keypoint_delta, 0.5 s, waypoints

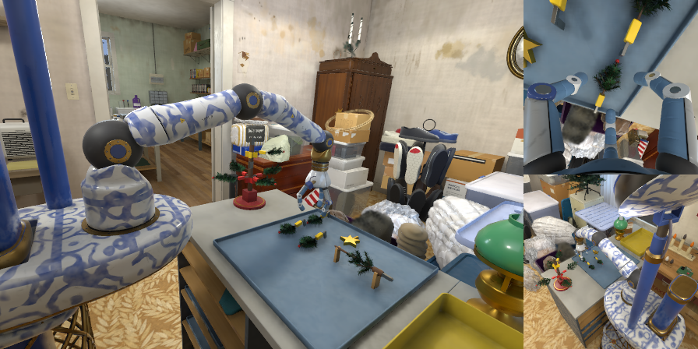R 218 389 875, 1 100 -1, -48 1 88, 76, tips 0 -46 146, 40 23 147, -40 23 146. Base. Camera 456, 1 29 96, 100 -5 0

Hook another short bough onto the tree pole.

R501542499504500497495500503t500500501i500500500m500500500 B500500500
